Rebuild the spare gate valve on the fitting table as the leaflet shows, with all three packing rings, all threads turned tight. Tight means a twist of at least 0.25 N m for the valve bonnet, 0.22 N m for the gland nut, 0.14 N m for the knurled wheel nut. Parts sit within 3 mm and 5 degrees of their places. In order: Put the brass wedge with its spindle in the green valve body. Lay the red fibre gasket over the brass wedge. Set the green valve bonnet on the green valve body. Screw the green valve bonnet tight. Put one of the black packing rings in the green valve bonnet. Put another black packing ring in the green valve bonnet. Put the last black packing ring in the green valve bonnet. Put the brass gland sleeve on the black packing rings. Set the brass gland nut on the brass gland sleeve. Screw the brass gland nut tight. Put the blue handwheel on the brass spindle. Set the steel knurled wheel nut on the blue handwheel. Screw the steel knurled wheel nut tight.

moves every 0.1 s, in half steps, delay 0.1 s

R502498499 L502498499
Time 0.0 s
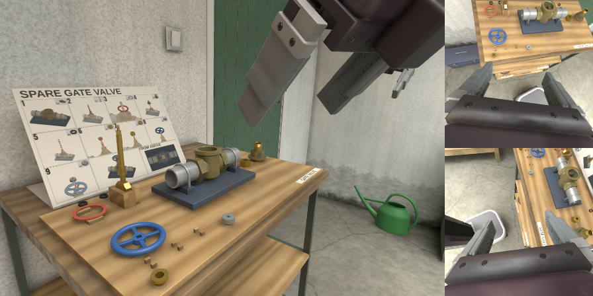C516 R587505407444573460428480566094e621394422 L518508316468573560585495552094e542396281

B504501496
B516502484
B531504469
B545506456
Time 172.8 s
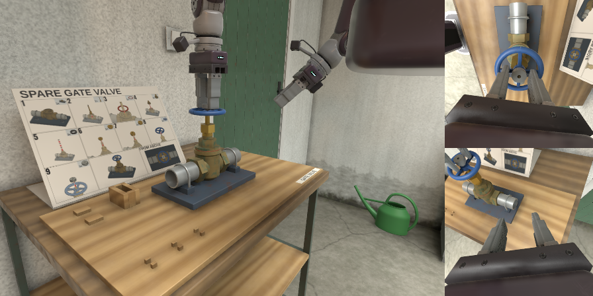C516 R541519442431572508512500599048e591412417 L491519416500600499428500570037e514412373

L500498497500394500500
L500498497500392500500
L500498497500392500500
L500498497500394500500
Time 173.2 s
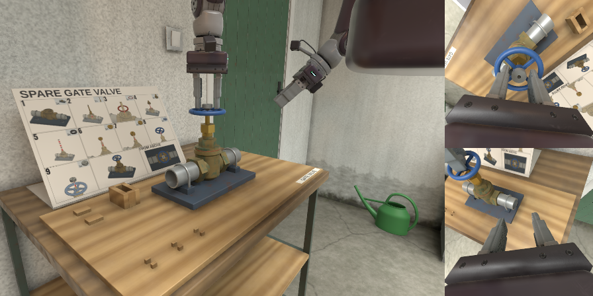C516 R541519442431572508512500599048e591412417 L491519416500600499400500499037e514412373

L500498497500394500500
L500498497500392500500
L500498497501392502500
L502498499501392502500
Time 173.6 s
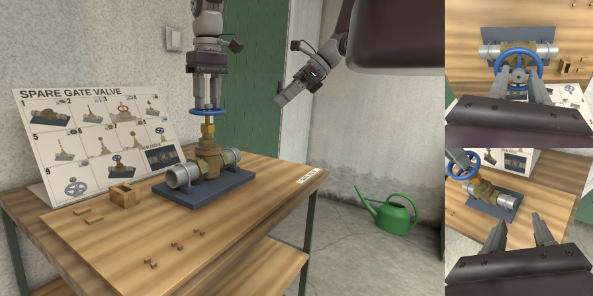C516 R541519442431572508512500599048e591412417 L491519416500600498430499428037e514412373

L502498499500394500500
L500498497500394500500
L500498497501392502500
L500498497501392502500
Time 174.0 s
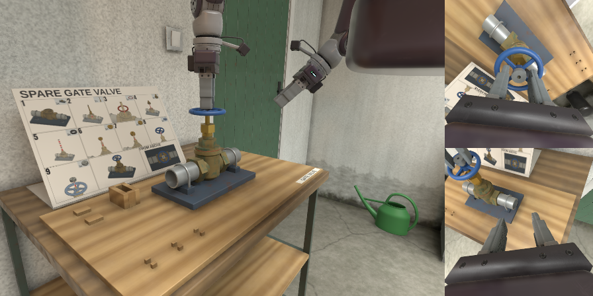C516 R541519442431572508512500599048e591412417 L491519416500600498501498400037e514412373

L500498497502392499500
L500498497502394499500
L502498499500394500500
L502498499498392501500
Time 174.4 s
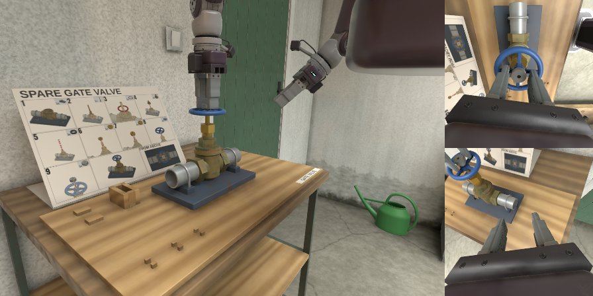C516 R541519442431572508512500599048e591412417 L491519416501600499572499430037e514412373

L500498497501400502500
L502500496501436502500
hold
hold
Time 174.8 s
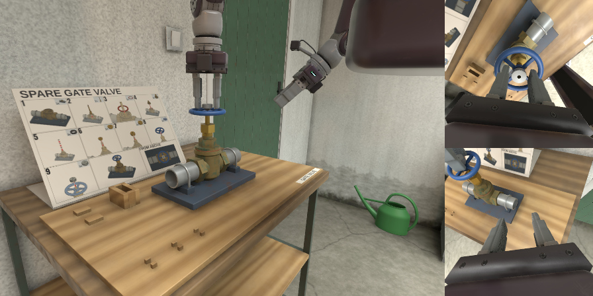C516 R541519442431572508512500599048e591412417 L491519416500600500599500489037e514412373

L500498497500500500477
hold
hold
hold
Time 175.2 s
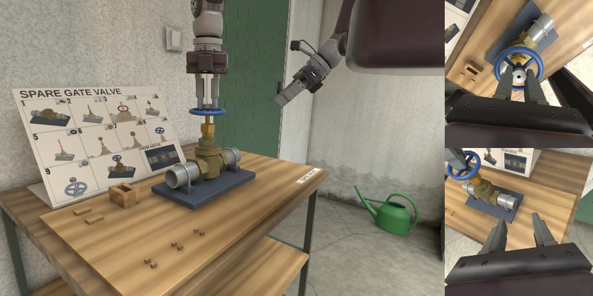C516 R541519442431572508512500599048e591412417 L491520416500600499600500491025e514412373

L502498499500508500500
L502498499500546500500
L500498497500586500500
L500498497502606499500
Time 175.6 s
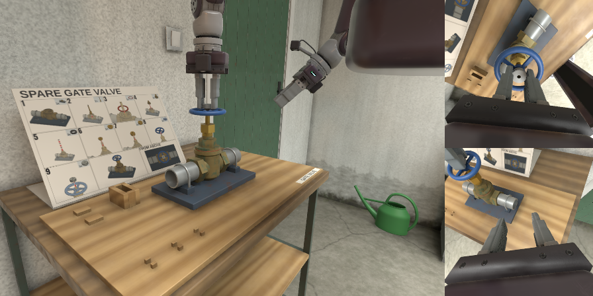C516 R541519442431572508512500599048e591412417 L491520416500600499595500469025e514412373

L500498497502612499500
L502498499500612500500
L502498499500612500500
L502498499500612500500
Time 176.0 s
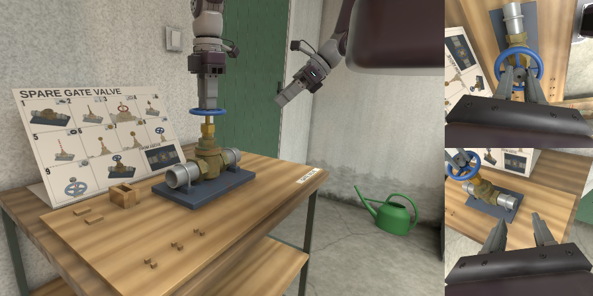C516 R541519442431572508512500599048e591412417 L491520416500600499543499410025e514412373

L500498497500612500500
L500498497500610500500
L500498497499610498500
L500498497499612498500
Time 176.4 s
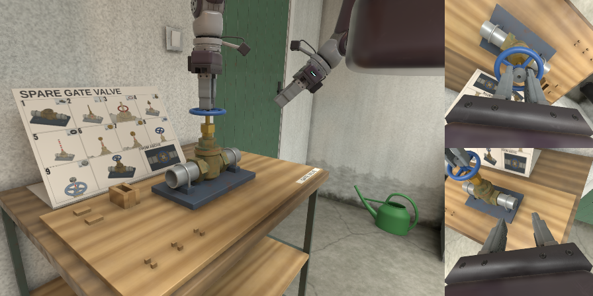C516 R541519442431572508512500599048e591412417 L491520416500600499464499407025e514412373

L500498497500612500500
L502498496500612500500
L502498496500612500500
L500498497500612500500
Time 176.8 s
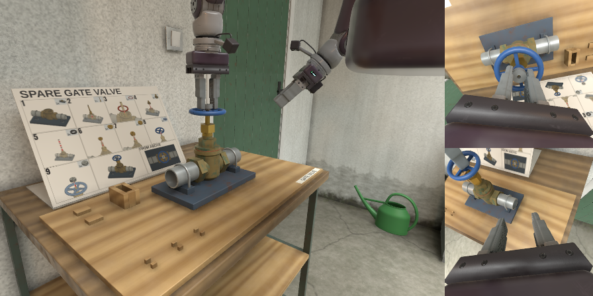C516 R541519442431572508512500599048e591412417 L491520416500600499407500462025e514412373

L500498497500612500500
L500498497500612500500
L500498497500610500500
L500498497500610500500
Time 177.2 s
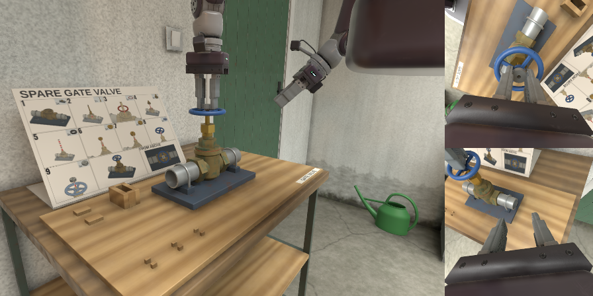C516 R541519442431572508512500599048e591412417 L491520416500600499409500542025e514412373

L500498497500612500500
L500498497500612500500
L500498497500612500500
L500498497500612500500
